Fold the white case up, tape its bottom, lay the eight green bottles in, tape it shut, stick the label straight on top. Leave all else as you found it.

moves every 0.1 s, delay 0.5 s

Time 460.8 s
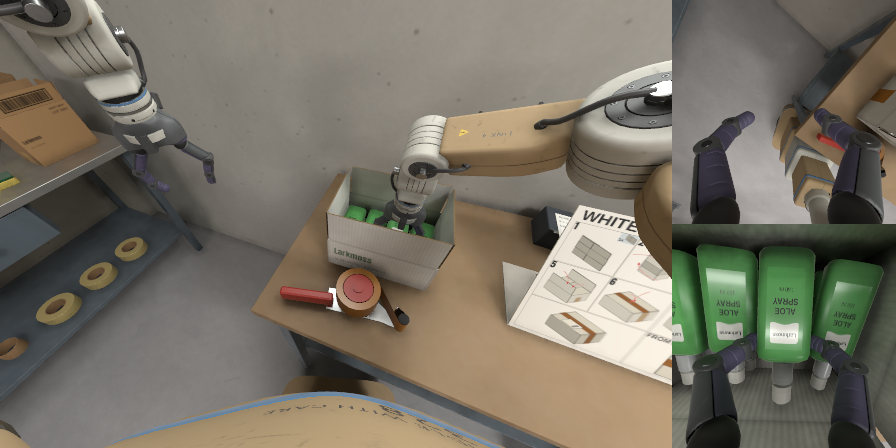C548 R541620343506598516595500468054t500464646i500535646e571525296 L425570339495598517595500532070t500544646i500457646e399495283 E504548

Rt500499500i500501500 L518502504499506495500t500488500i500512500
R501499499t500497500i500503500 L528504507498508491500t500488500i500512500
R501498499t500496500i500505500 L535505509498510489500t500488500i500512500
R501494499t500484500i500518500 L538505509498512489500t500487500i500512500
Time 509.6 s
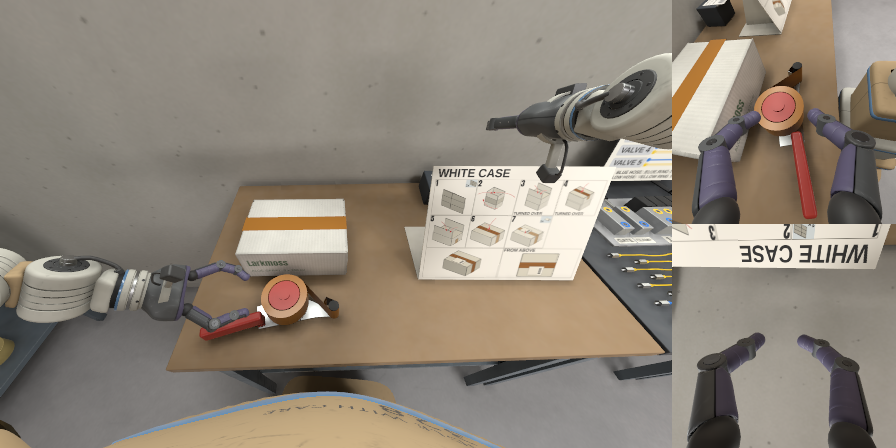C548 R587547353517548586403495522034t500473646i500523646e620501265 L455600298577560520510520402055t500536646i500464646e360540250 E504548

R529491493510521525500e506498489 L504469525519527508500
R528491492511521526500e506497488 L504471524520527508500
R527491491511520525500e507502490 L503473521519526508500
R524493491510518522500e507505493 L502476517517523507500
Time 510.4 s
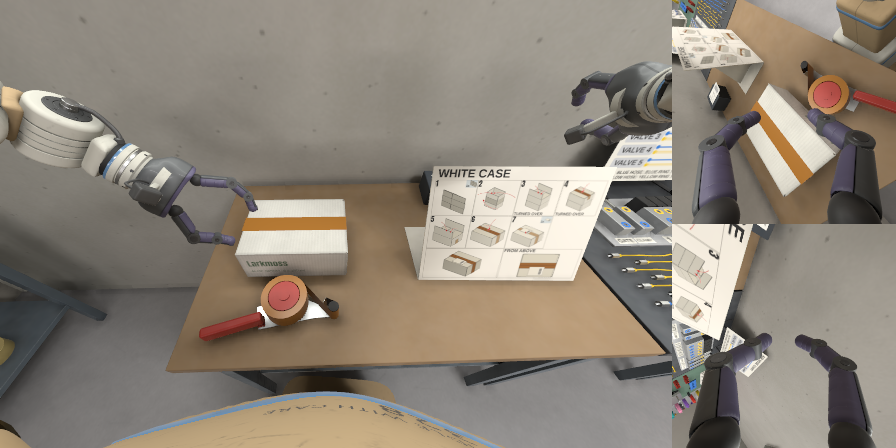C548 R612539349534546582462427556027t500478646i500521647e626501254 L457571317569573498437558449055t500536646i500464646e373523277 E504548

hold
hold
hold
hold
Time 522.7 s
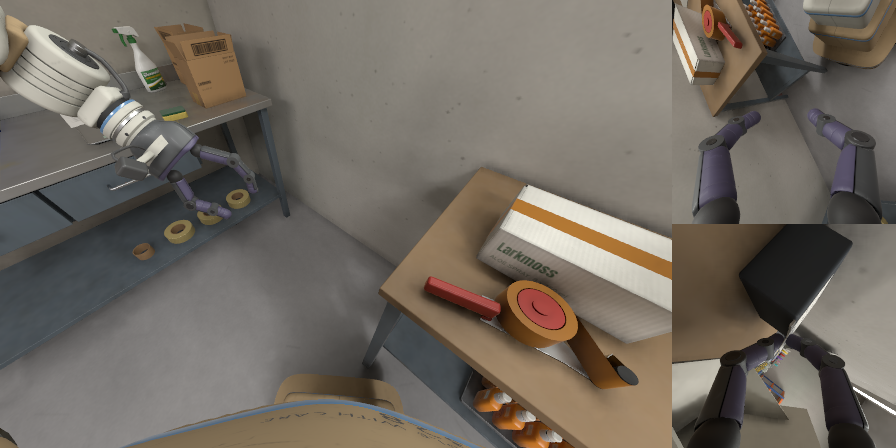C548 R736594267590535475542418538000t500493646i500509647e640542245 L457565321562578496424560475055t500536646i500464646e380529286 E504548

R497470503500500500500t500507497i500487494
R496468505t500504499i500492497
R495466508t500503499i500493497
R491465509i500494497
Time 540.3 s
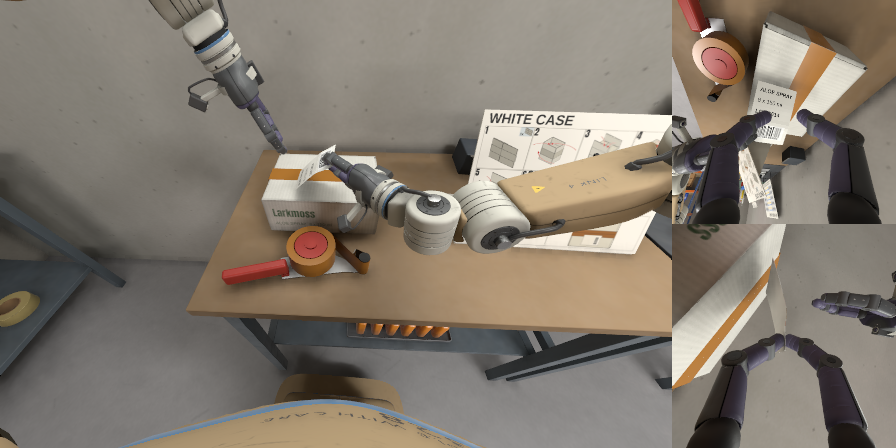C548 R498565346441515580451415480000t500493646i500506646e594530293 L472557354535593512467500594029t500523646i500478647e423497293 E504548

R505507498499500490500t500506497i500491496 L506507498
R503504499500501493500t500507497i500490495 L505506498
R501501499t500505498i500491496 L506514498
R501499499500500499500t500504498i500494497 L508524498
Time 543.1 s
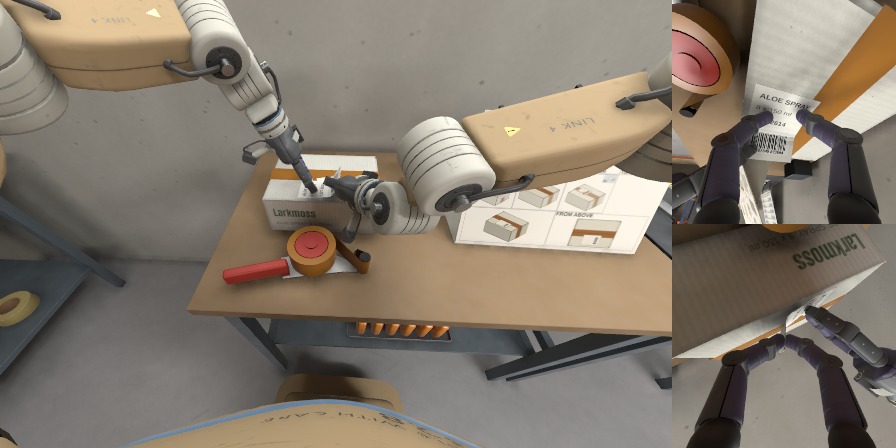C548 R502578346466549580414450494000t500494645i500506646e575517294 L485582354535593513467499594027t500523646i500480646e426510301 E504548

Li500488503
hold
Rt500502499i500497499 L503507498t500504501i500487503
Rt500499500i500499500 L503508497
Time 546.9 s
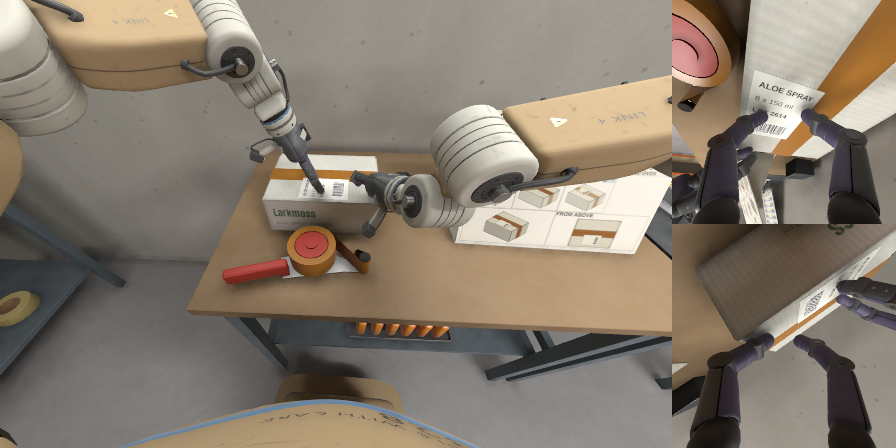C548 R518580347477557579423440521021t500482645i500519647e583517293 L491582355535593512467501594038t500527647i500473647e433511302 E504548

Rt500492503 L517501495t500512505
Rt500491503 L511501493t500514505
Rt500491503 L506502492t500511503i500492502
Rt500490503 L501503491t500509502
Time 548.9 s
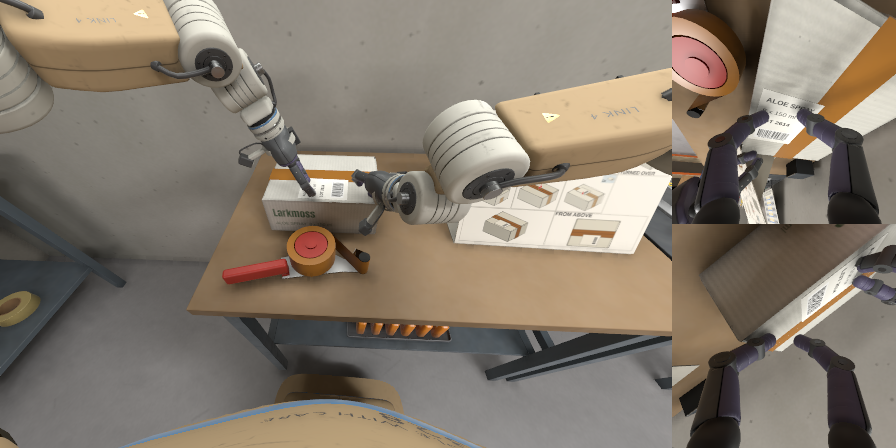C548 R518580347479558579425439525020t500482645i500519647e581517294 L482582353536592512467500594031t500523646i500475647e422510301 E504548

R503490498t500484503 L499494503i500508500
R508481496501499501500 L496482500i500508500
R512473493502498503500t500493501 L494469498i500503500
R517464489502498505500t500506499 L490457497i500499500
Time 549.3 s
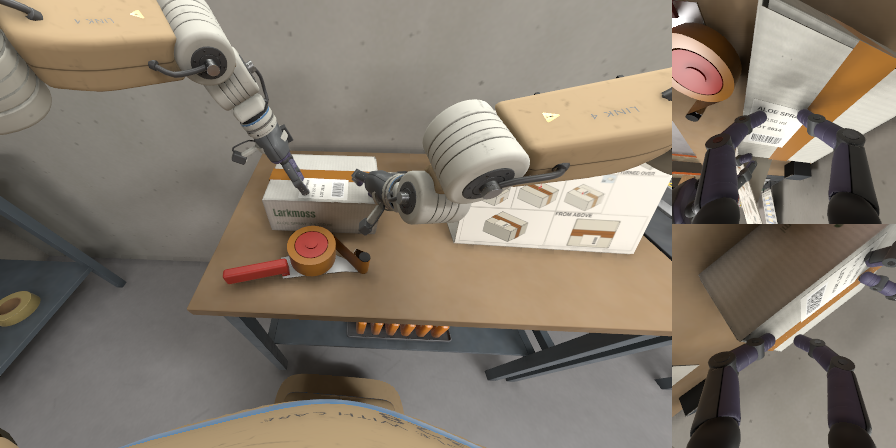C548 R518580347479558579424439525021t500481646i500519647e582517294 L480582356536593512467501595036t500524646i500472647e423510301 E504548

R520461486502498505500t500512498 L486452498
R522460483502498505500t500512498e535482478 L481449499
R522461480502498504500 L477448499
R520466478502498504500 L474453494
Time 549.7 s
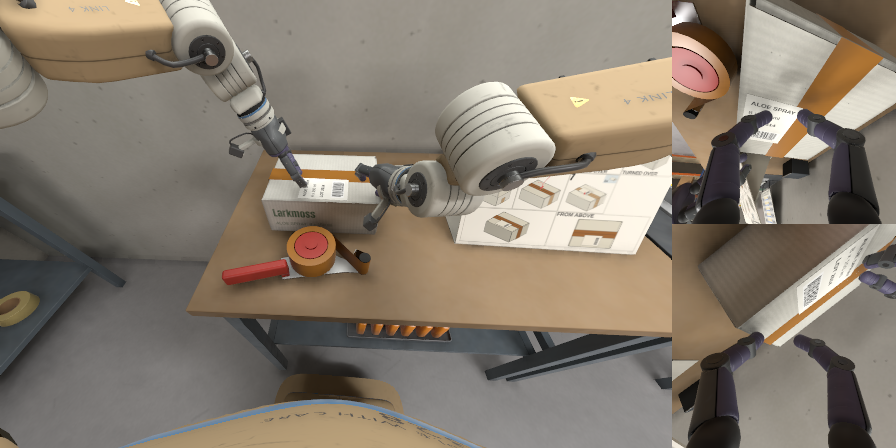C548 R520573345477557579425438523036t500466649i500519647e586512290 L478575356535593512467500594028t500524646i500480647e423506298 E504548

R518470478 L473459489
R513476481 L476470488
R508483485500500500500 L482479489
R503492492 L491491493
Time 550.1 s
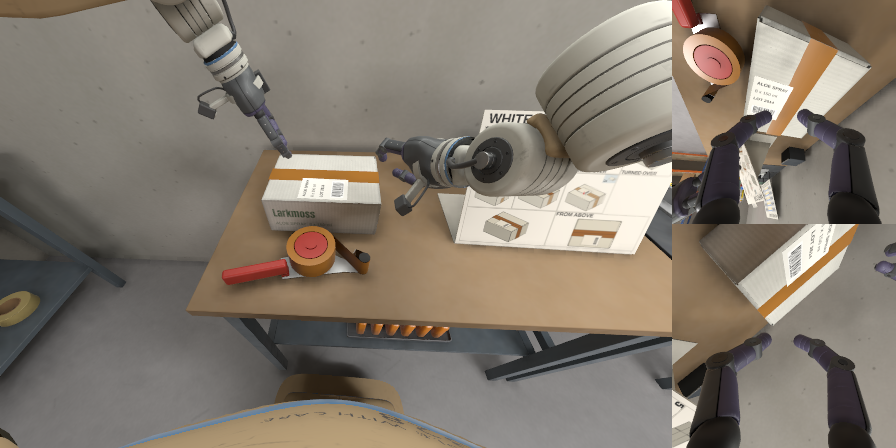C548 R529557339471553580429432519024t500479647i500519647e600505282 L471555356536593513467500594030t500524646i500478647e425496293 E504548

R501497497 L497497497
hold
L500500498
hold
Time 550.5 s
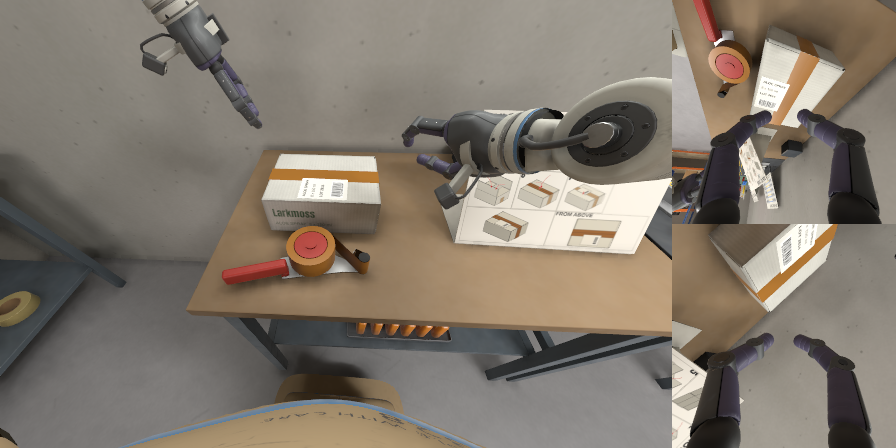C548 R535548332468551580431430518023t500480646i500519647e608500274 L461541353536593513467499594030t500524646i500478647e423489287 E504548

hold
R499499498
R498499498 L501499498
hold
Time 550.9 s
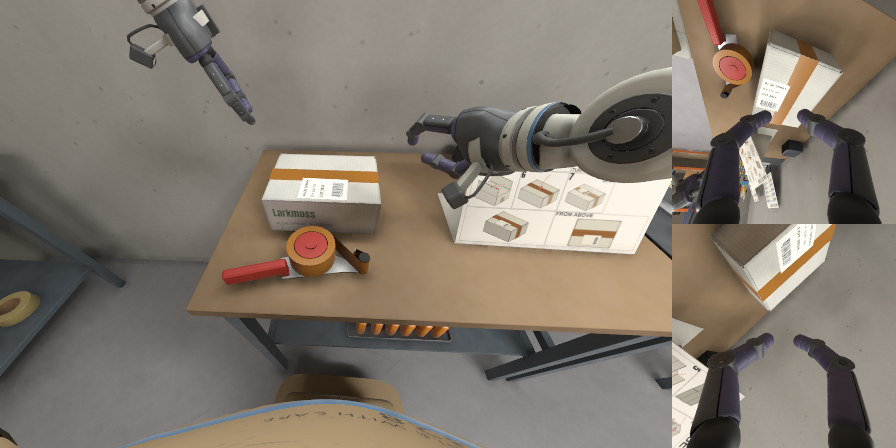C548 R535547331468551580431430518023t500480646i500519647e608499273 L461541352535593513467500594030t500524646i500478647e423489287 E504548

hold
hold
hold
hold
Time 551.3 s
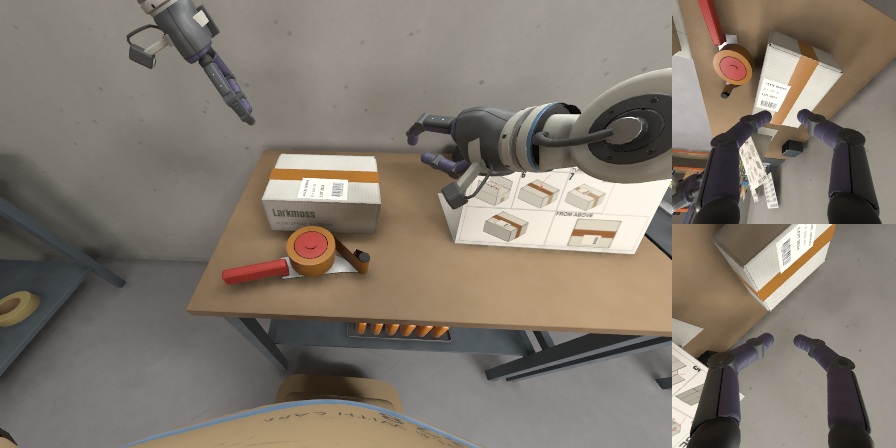C548 R535547331469551580431430518023t500480646i500519647e608499273 L461541352535593513467500594030t500524646i500478647e423489287 E504548

hold
hold
hold
hold
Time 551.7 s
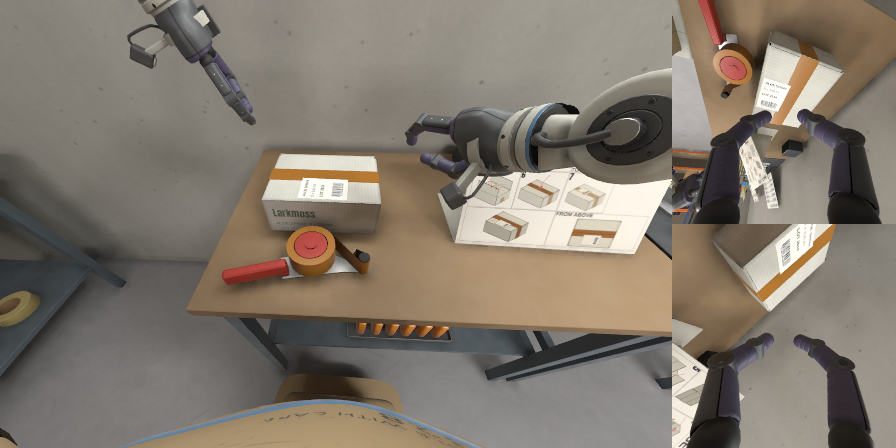C548 R535547331469551580431430518023t500480646i500519647e608499273 L461541352535593513467500594030t500524646i500478647e424488287 E504548

hold
hold
hold
hold
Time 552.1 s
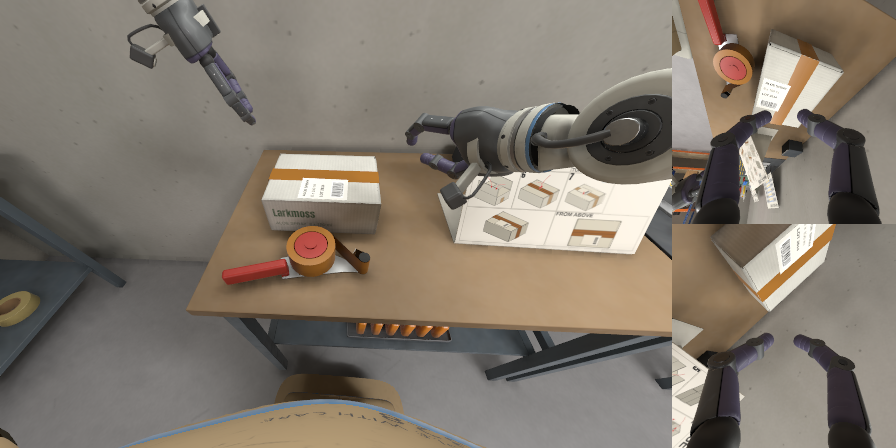C548 R535547331469551580431430518023t500480646i500519647e608499273 L461541352535593513467500594030t500524646i500478647e424488287 E504548

done
